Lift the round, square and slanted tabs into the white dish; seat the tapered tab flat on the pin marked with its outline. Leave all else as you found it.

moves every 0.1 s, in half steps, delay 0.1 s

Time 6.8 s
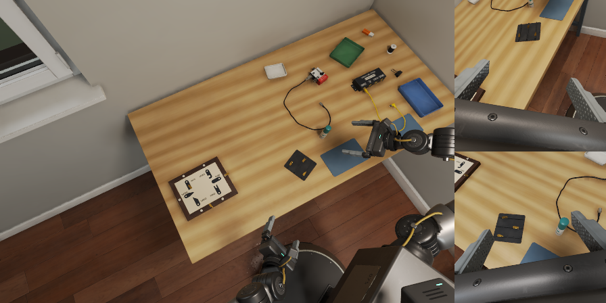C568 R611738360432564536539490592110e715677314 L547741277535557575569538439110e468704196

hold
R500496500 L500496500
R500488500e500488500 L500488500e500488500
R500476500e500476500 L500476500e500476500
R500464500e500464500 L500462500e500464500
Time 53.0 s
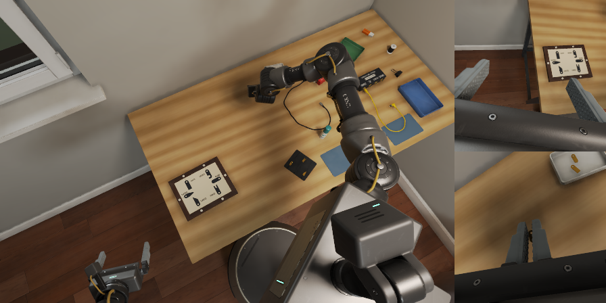C568 R534778443495576565600500508007e583680397 L429703259485571569598500522110e435665151

R574510593502512501500
R576512593504512501500
R573514590504510499500
R567518582503510499500
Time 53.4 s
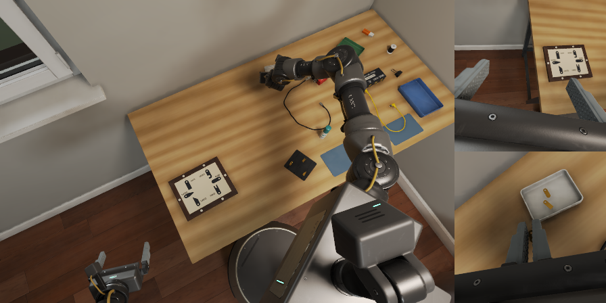C568 R550780461500575566600500499007e591683397 L429703259485571569598500522110e435664151

R558522572502510501500
R544526557502508501500
R533528541502506501500
R516520520
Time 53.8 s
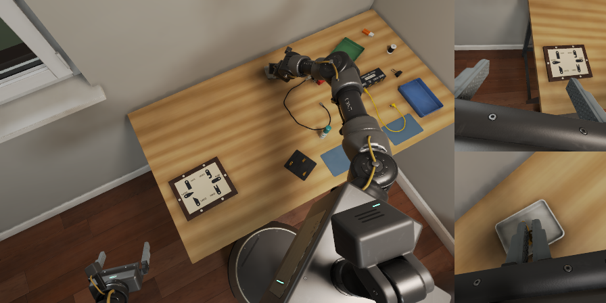C568 R561785475505574567600500493007e590688396 L429703259485571569598500522110e435664151

hold
hold
hold
hold
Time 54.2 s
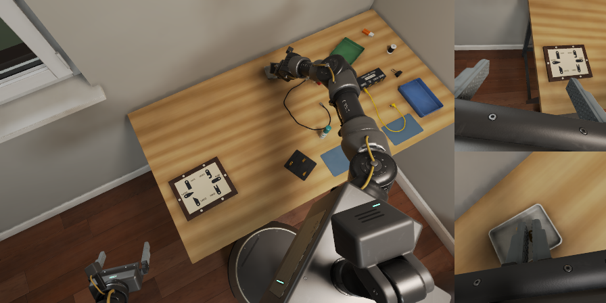C568 R562787477505574567600500493007e588691395 L429703259485571569598500522110e435664151

R500516500
R500528500
R498530499
R498520499
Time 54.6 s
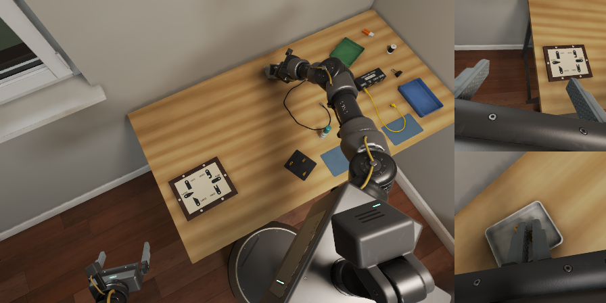C568 R562790477505574567600500493007e587694395 L429703259485571569598500522110e435664151

R498512499
R500506500500500500508
hold
hold
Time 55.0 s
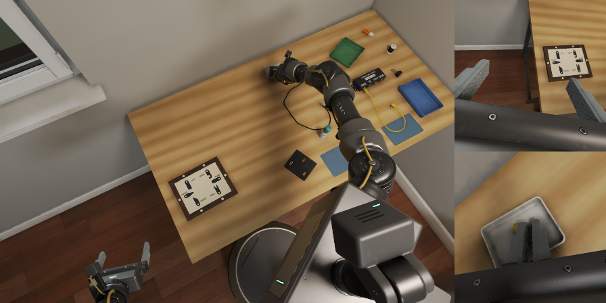C568 R562792477505574567600500493008e585697394 L429703259485571569598500522110e435664151

hold
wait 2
R500484494
R503470486500498500504
R505458472498486499500
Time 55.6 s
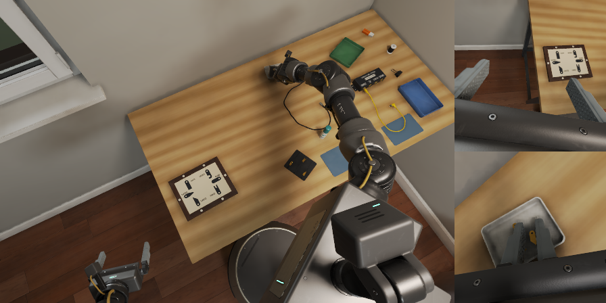C568 R562792477505574567600500493015e586696394 L429703259485571569598500522110e435664151

R506454458496472499500
R509458442496462501500
R509466429496458501500
R509476423496458501500
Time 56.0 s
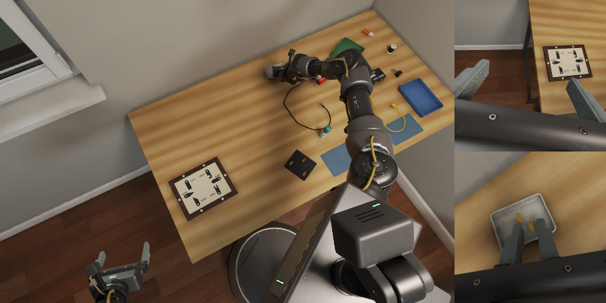C568 R563783469495575566600500508019e601684396 L429703259485571569598500522110e435664151

R507480422496458499500e598480478
R510486421494458498500
R510486421494458498500
R511490419496458499500
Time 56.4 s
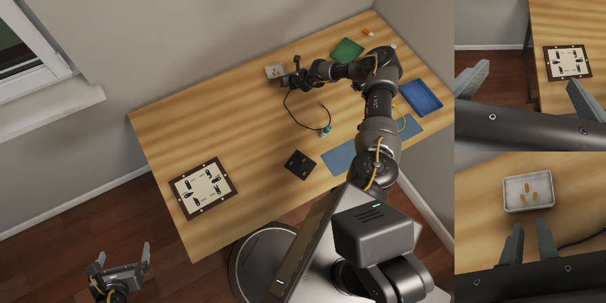C568 R565779453478577560593499536019e621679392 L429703259485571569598500522110e435665151

R511492419496458499500
R511494419496458499500
R511494419494458498500
R511496419494458498500
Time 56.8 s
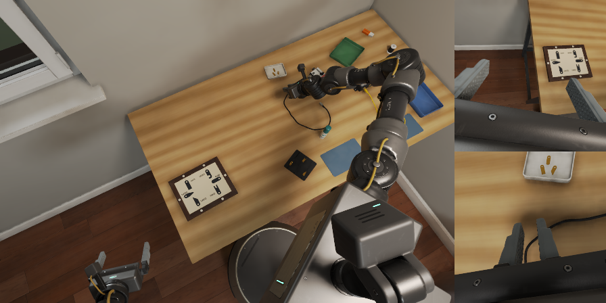C568 R567776437463579549579499561019e634675387 L429703259485571569598500522110e435664151

R511496419497458497500
R511498419497458497500
R511498417497458497500
R511500419497460497500
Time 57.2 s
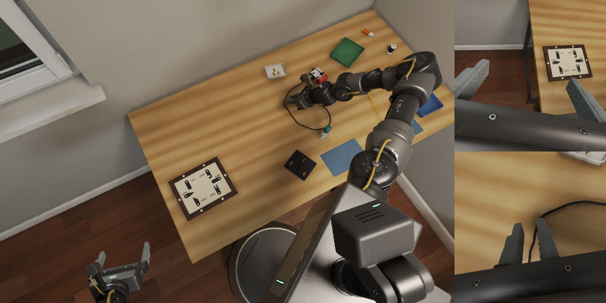C568 R569776421453581535559499581019e642673382 L429703259485571569598500522110e435664151

R511500417497460497500
R511500419497460497500
R511502417497458495500e520492484
R511504417497458495500e516494484
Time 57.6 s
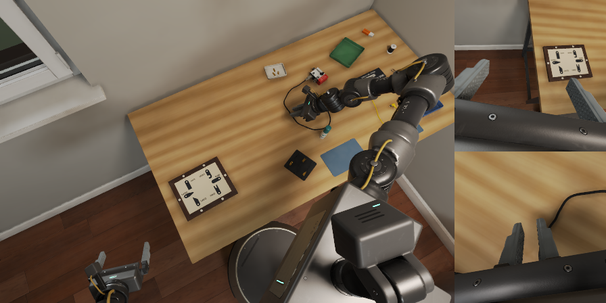C568 R571775404447582519534500594019e647670378 L429703259485571569598500522110e435664151

R511504417499458496500e513496487
R513504418499458496500e509496492
R513506418499460496500
R513506418497460495500
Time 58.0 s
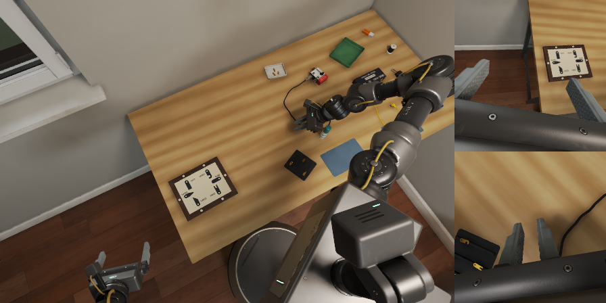C568 R573776388446584504505499600019e650669376 L429703259485571569598500522110e435664151

R511508417499460496500
R513510418499458496500
R513512418499458496500
R512512420501460496500
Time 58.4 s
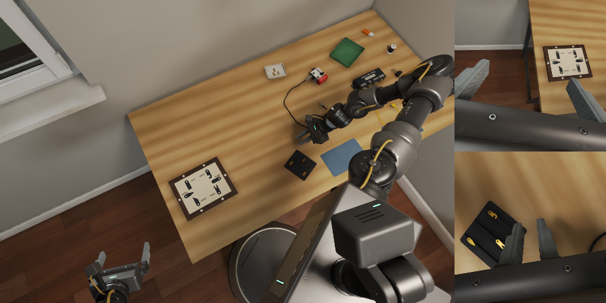C568 R576778371450586489477500597019e650669376 L429703259485571569598500522110e435664151

R512514420501460496500
R513518418501458496500
R514522420501460496500
R513526424501460496500
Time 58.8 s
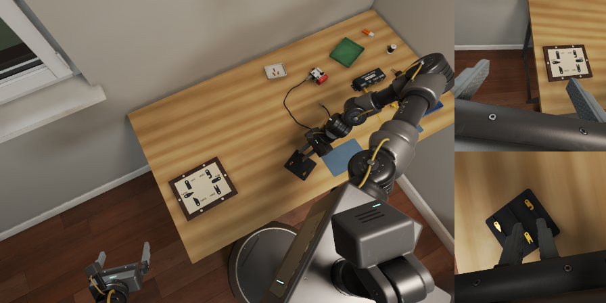C568 R578781355458587476450499587019e646671379 L429703259485571569598500522110e435664151

R512530432501462496500
R509536448501468496500
R508534465501474496500
R504522482
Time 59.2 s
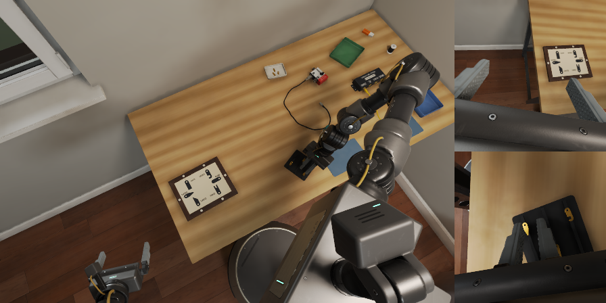C568 R581787341467589468430500571019e638676384 L429703259485571569598500522110e435664151

R502508494500494500500
hold
hold
hold
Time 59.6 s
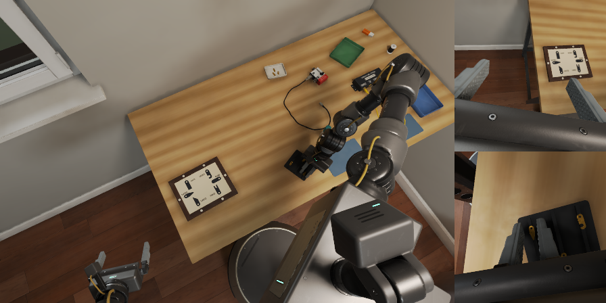C568 R581790339470589466425500566019e635679386 L429703259485571569598500522110e435664151

R500506500500500500494
R500510500
R502512501
R500510500
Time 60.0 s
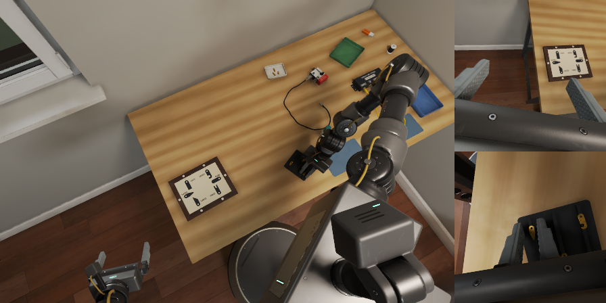C568 R581791339470589466425500566015e634680386 L429703259485571569598500522110e435664151

R500508500
hold
R500502500
hold
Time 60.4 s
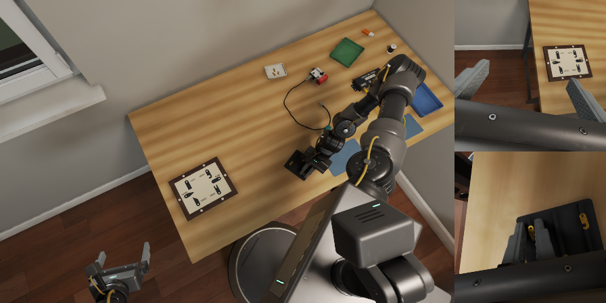C568 R581792339470589466425500566013e633681387 L429703259485571569598500522110e435664151

hold
hold
R500500500500500500497
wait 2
R500500500500500500497
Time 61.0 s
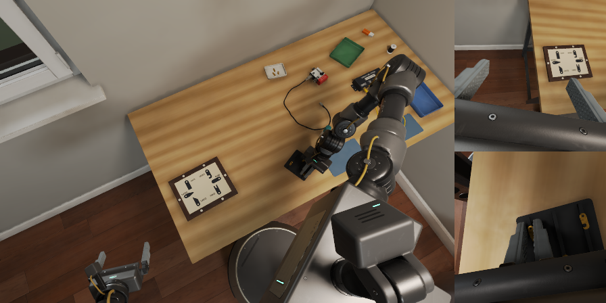C568 R581792339470589466425500566010e633681387 L429703259485571569598500522110e435664151

hold
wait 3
R500494500
R500488500
R500480500
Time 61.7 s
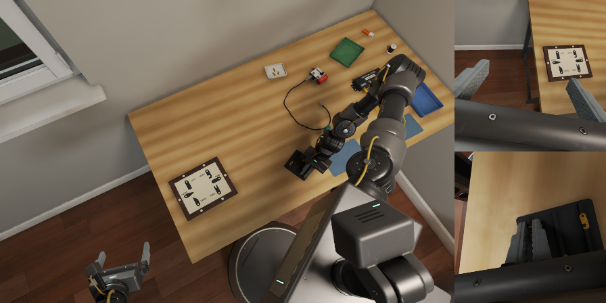C568 R581792339470589466425500566008e633681387 L429703259485571569598500522110e435664151

R501478498
R500484500
R500492500
hold
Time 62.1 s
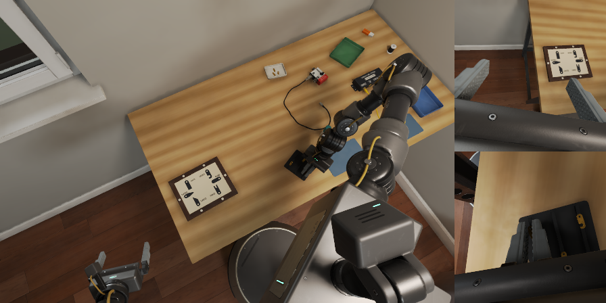C568 R581788339470589466425500566008e636678385 L429703259485571569598500522110e435664151

R500500500
hold
R487490495503502499497
R459470490503504499500
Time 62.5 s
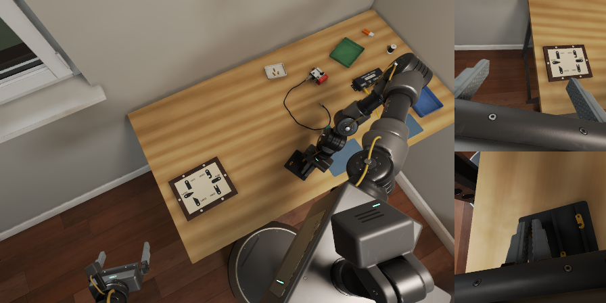C568 R581788339470589466425500566008e636678385 L429703259485571569598500522110e435664151

R425460483503504499500
R401464479503506499500
R389472477503506497500
R388480477501508496500
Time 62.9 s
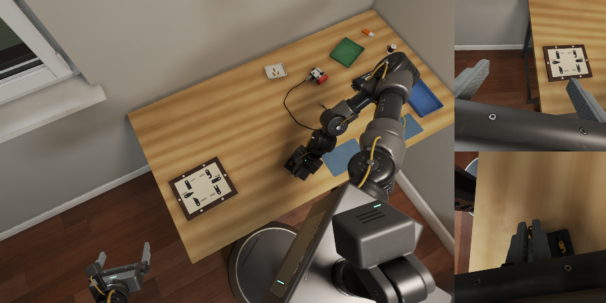C568 R566781336470590469428500569007e629680388 L429703259485571569598500522110e435664151

R386484476503508497500
R386488474503506497500
R384490473503506497500
R386494476503508497500
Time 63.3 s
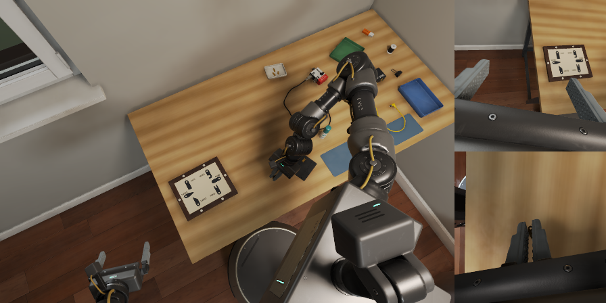C568 R543778331470591472431500572007e604688395 L429703259485571569598500522110e435664151

R386494474503508497500
R386496476503508497500
R386498474503506497500
R386500474503506497500
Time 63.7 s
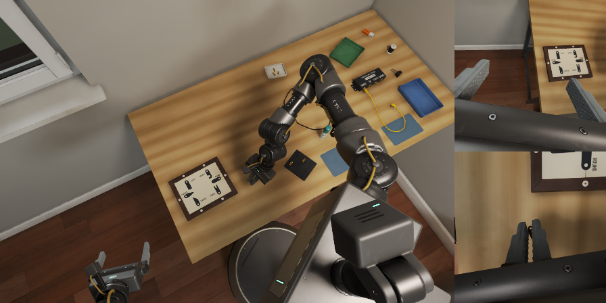C568 R520777326471592475435500576007e574690394 L429703259485571569598500522110e435664151

R386500474503506497500
R388502477503508499500
R388504477503508499500
R388506477503508497500
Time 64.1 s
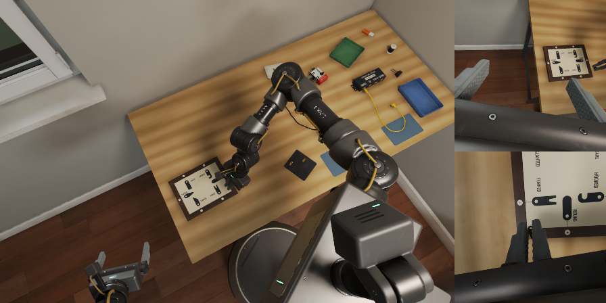C568 R497778321472593478438500579007e550690386 L429703259485571569598500522110e435664151

R386508474503506497500
R386510474503506497500
R388514475503506499500
R389518477503508499500
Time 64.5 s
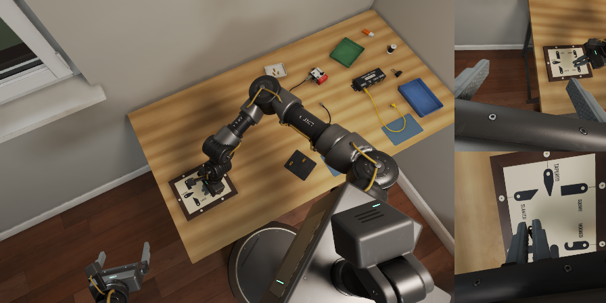C568 R473780316474595481442501582007e531690374 L429703259485571569598500522110e435664151

R398522478503508499500
R410524480503506499500
R429530484503504499500
R448534491503504499500
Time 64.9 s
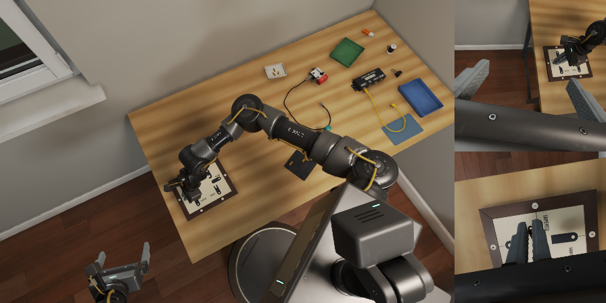C568 R454784311475595483446500584007e517693359 L429703259485571569598500522110e435664151

R470528496
R487514500
hold
hold
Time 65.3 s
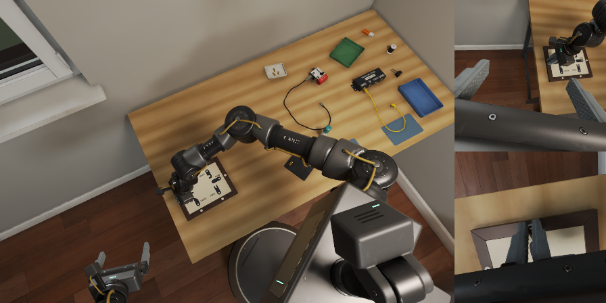C568 R448789310475596484447500585007e512696351 L429703259485571569598500522110e435664151

hold
R500504500
R502510501
R502510501
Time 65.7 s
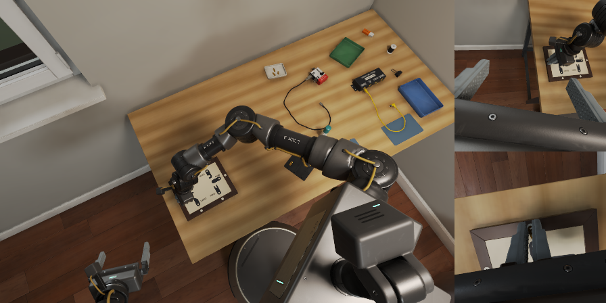C568 R448789311475595484447500585007e512696351 L429703259485571569598500522110e435664151

R500508500
R500506500
hold
R502506501
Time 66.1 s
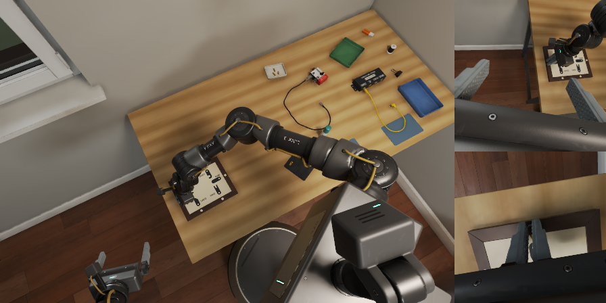C568 R448791310475595484447500585007e513697350 L429703259485571569598500522110e435664151

hold
hold
R502502501500500500506
hold
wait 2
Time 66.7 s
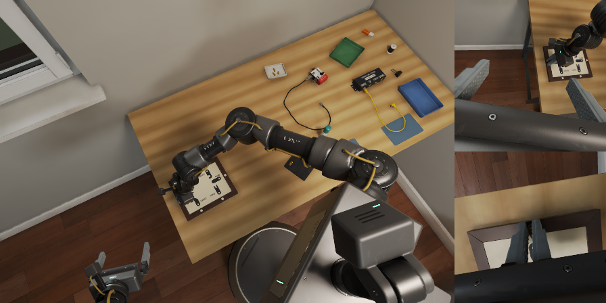C568 R448791311474595484447500585013e513697351 L429703259485571569598500522110e435664151

R502498501
R502490501
R504474501497500503540
R507458504492500510540
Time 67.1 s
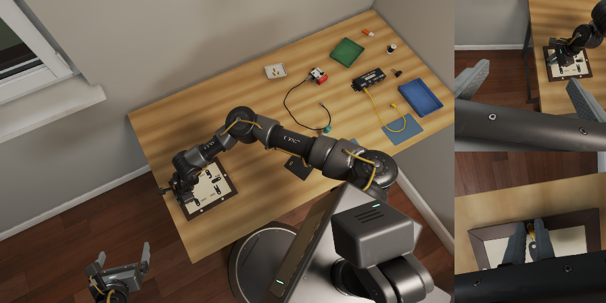C568 R448790311474595484447500585020e513697351 L429703259485571569598500522110e435664151

R514442509490500518540e537474565
R517432512486500523528
R520428511483500524500
R521430513483500524500
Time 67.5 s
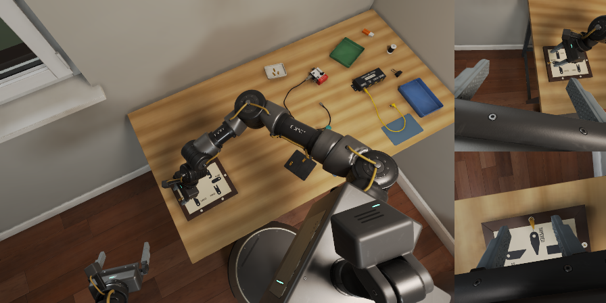C568 R451778312463590477447500585066e520692362 L429703259485571569598500522110e435665151

R520448511488500517500
R511474506495500509500
hold
R498500499
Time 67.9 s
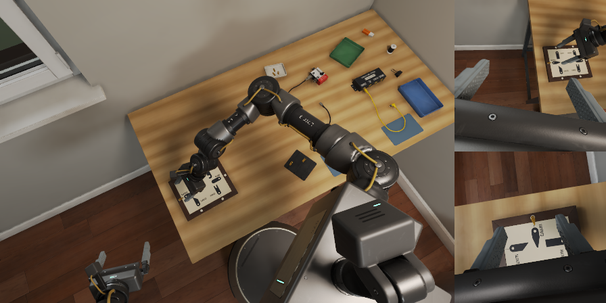C568 R454769314454584472447500585069e530690373 L430703259485571569598500522110e435665151

hold
hold
hold
hold
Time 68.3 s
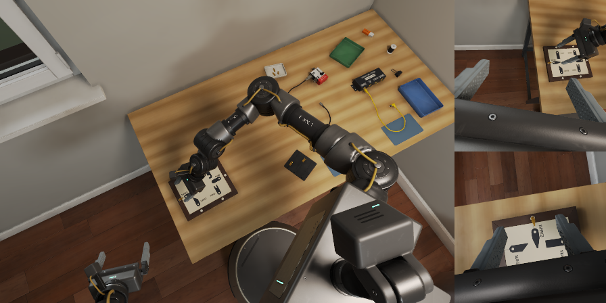C568 R454769314454584472447500585069e530690373 L429703259485571569598500522110e435664151

hold
hold
hold
hold
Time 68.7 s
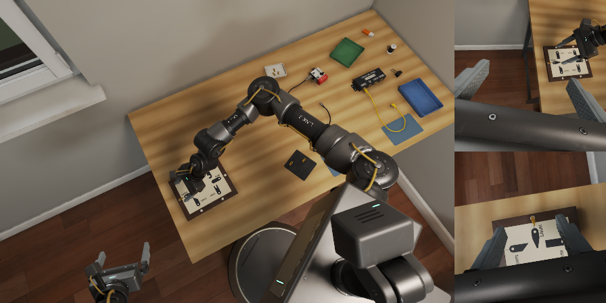C568 R454769314454584472447500585069e530690373 L429703259485571569598500522110e435664151

hold
hold
hold
hold
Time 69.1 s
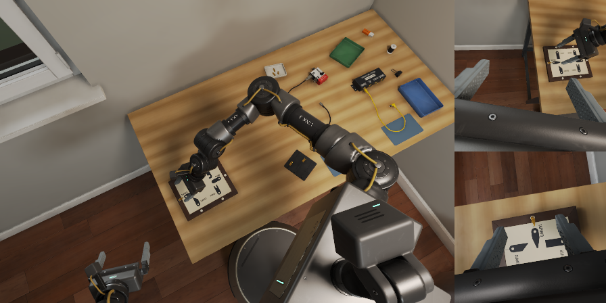C568 R454769314454584472447500585069e530690373 L429703259485571569598500522110e435664151

hold
hold
hold
hold
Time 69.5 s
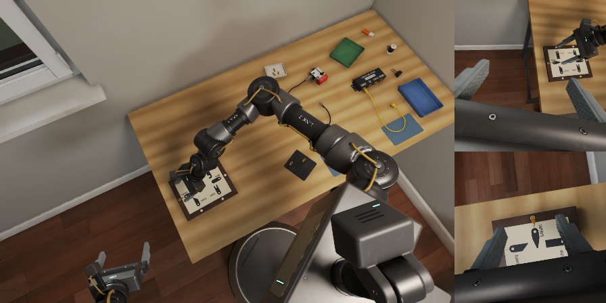C568 R454769314454584472447500585069e530690373 L429703259485571569598500522110e435664151

done
